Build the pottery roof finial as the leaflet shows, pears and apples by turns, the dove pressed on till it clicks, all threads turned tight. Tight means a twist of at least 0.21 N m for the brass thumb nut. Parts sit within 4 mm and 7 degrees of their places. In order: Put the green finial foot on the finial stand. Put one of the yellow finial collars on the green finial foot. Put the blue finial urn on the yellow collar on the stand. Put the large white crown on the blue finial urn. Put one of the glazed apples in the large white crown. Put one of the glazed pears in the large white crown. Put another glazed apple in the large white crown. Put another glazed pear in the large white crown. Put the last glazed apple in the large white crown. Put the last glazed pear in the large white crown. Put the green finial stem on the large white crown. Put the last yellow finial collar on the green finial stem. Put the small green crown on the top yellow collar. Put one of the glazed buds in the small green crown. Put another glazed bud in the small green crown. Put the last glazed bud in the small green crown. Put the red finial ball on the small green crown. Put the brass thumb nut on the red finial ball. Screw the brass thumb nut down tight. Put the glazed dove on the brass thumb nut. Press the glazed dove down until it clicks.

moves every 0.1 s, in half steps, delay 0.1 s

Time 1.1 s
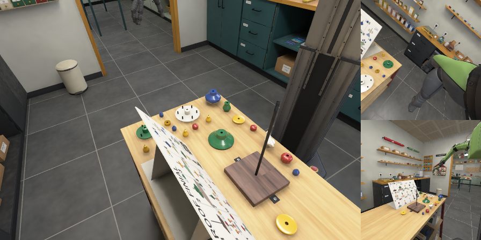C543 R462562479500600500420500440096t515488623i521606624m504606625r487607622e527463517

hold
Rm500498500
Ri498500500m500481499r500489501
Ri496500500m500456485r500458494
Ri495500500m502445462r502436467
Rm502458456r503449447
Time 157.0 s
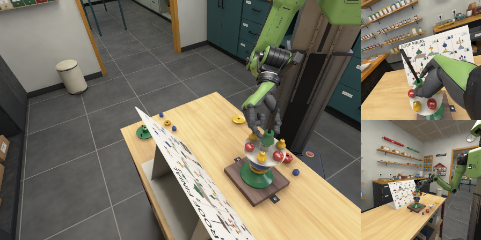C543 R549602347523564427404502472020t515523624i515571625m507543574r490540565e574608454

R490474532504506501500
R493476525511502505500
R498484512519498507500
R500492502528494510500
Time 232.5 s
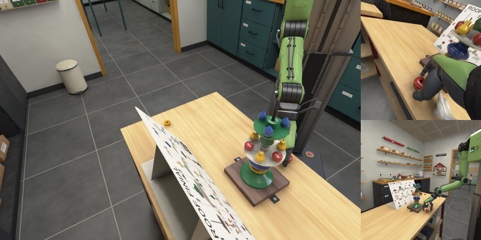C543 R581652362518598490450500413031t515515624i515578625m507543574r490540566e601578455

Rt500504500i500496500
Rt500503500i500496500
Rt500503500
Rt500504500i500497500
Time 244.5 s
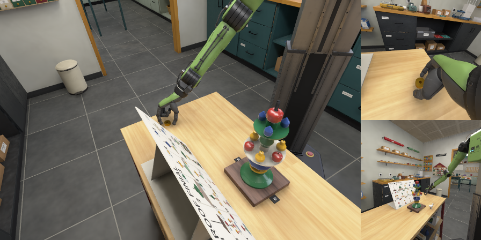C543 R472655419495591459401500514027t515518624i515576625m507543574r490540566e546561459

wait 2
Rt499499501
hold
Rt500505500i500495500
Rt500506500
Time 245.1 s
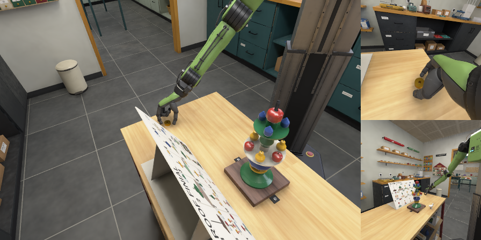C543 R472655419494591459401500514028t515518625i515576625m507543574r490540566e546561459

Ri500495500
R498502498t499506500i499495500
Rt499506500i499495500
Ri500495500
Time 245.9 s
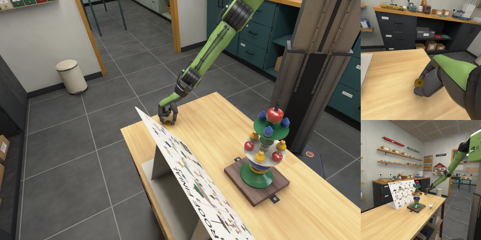C543 R472654419495591459401500514015t516524625i515566626m507543574r490540566e547561459

Rt500514496i502487496m500500497r500500497
Rt501519495i503481494
Rm500500497r500500497
Rm500500497r500500497
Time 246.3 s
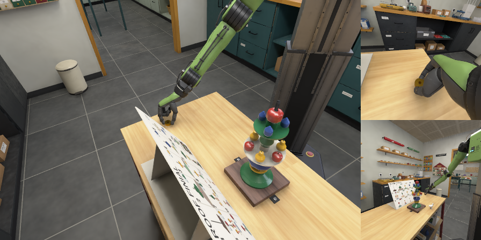C543 R472655419494591459401500514013t516526625i515565625m507543571r490540563e546561459

Rm500500497
Rt500519495m500500497r500500497
R498496500m500500497r500501497
R498488500
R498476500500502500500t501518495m500500497r500501497
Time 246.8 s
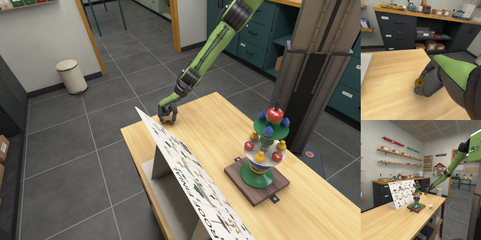C543 R472655419495591460401500514013t516526625i515565625m507544568r490541559e547561460

R502468498
R507458495500500502500m500500497r500501498
R514446486500498502500
R528436472500494502500
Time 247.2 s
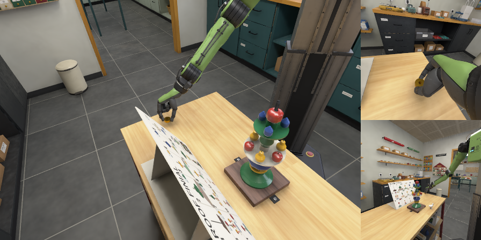C543 R472648419494591460401500515013t515526625i515565625m507544565r490542556e546560470

R546432457500492502500t502518495m500501499r500501500
R559434445500490500500
R564436440500490500500
R566440438498490500500
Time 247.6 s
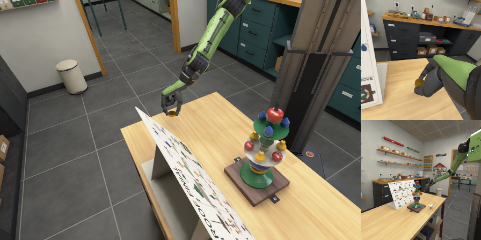C543 R480634411494592460401498510014t515526625i515565625m507544563r490543556e545556481

R566442438498490500500
R566444440500490500500
R566444442500490500500
R568442440500490500500
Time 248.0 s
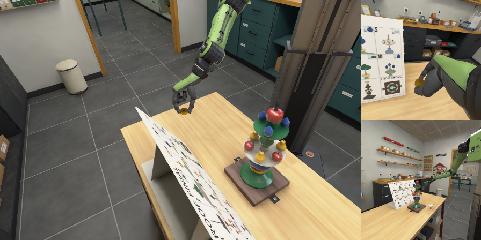C543 R494621398497591460400498503014t516526625i515565625m507545563r490543556e546556483

R568440440500490500500
R566438440500488500500
R564438440500488500500
R564438440500488498500
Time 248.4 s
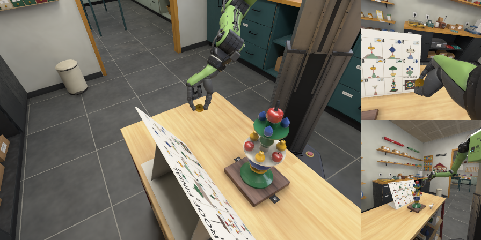C543 R508608385500592460400498495014t516526625i515565625m507545563r490543556e549560479

R563436443500486498500
R563434443500484500500
R563432443500484498500
R561432443500484498500
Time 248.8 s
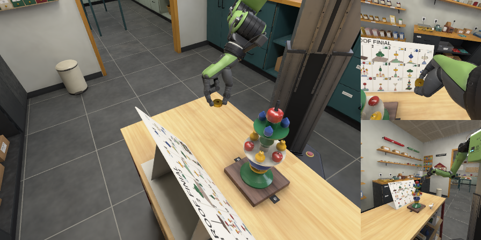C543 R521594373504592460401498485014t516526625i515565625m507545563r490543556e554566469

R559430445498482498500
R561432445498480498500
R561432443500480498500
R562438441499478496500
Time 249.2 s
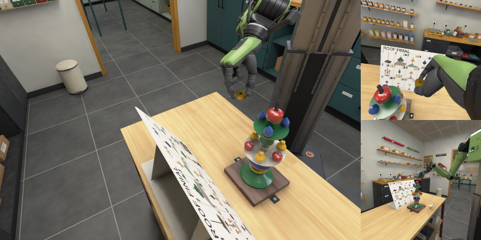C543 R534579361510591460404499473014t516526625i515565625m507545563r490543556e561570454

R568448438499474496500
R559468445500474498500
R541492462500478502500
R521506481502486502500
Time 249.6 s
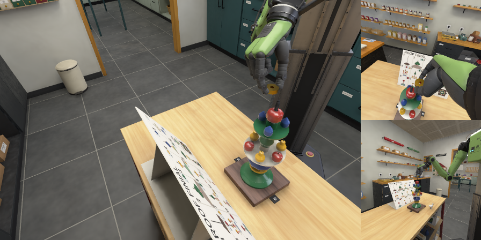C543 R547568349519591463410501456014t516526625i515565625m507545563r490543556e570570436

R509506495500494502500
R504502499500498500500
hold
hold
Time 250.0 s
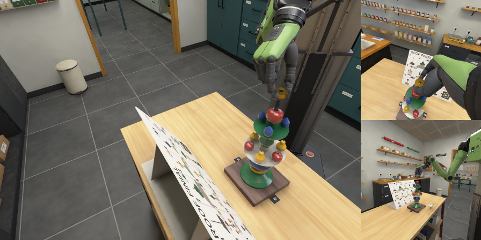C543 R550569347520591465413500450014t516526625i515565625m507545563r490543556e573571434

R501506496498498500500
R499512494
R499514496500498500500
R500514498t503518495
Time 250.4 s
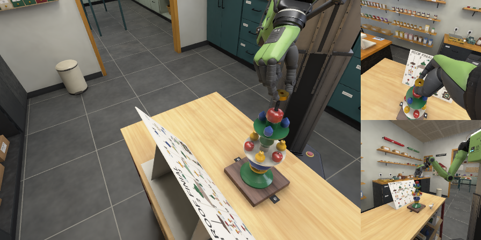C543 R550570346520591465414500450014t516526625i515565625m507545563r490543556e573571434

R500516500
R500516502
hold
R500504500
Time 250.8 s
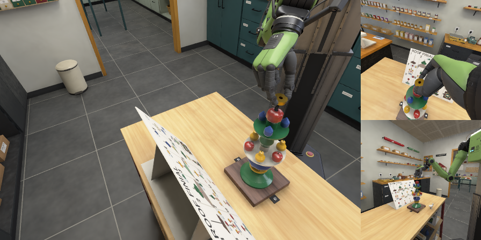C543 R550573346520591465414500449013t517526625i515565625m507545563r490543556e574572436

hold
hold
hold
hold
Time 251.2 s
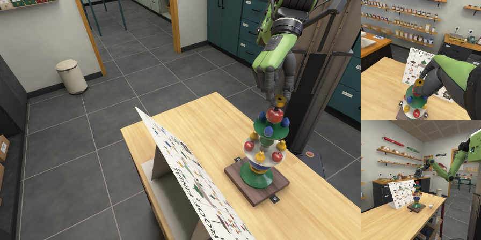C543 R550574346520591465414500449013t517526625i515565625m507545563r490543556e574572436

R500508500
R500518500500498500500
R500522500
R502518500t500518495
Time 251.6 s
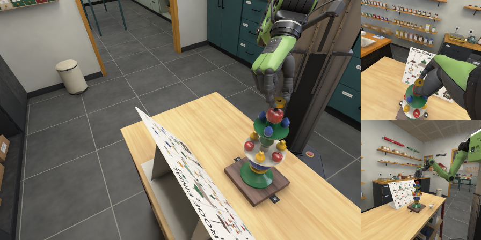C543 R550576346520591465414499449013t517526625i515565625m507545563r490543556e574572437

hold
R500504500
hold
hold
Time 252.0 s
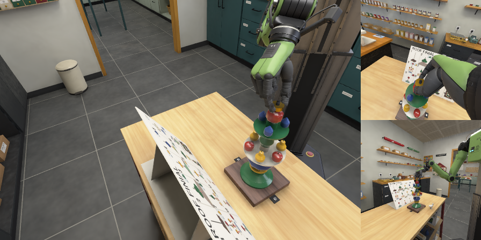C543 R550578346521591465414499448013t517527624i515565625m507545563r490543556e575573438

Rt500513497i502486496
R500500500502498502500t500504499i501495499
R502500500507494503500t500499500i500501500
R502500502511488507500t500498500i500502500
